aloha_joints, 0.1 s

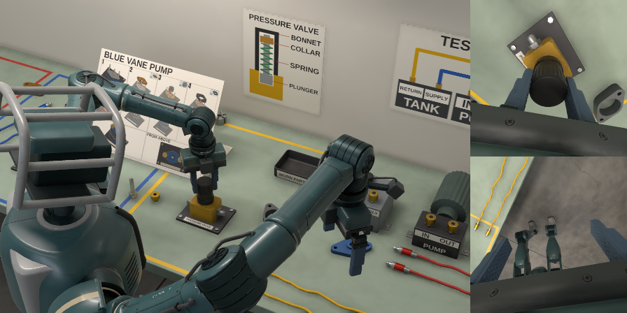R joints 137 27 -122 69 -49 99 -146, 504 -201 402, 0 0 -100, 0 -100 0, 110. L joints 112 78 -122 112 90 -79 122, 389 385 105, 0 0 -100, 100 -3 0, 42. Torso joints 423. Base. Camera 48 -1073 1363, 22 76 -61, 96 -29 -1
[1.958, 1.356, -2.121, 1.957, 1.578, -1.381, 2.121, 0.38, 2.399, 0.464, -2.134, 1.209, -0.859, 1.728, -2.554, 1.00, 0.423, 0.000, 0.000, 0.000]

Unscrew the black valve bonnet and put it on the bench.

[1.942, 1.355, -2.103, 1.956, 1.584, -1.388, 2.653, 0.30, 2.399, 0.466, -2.134, 1.210, -0.859, 1.727, -2.554, 1.00, 0.423, 0.000, 0.000, 0.000]
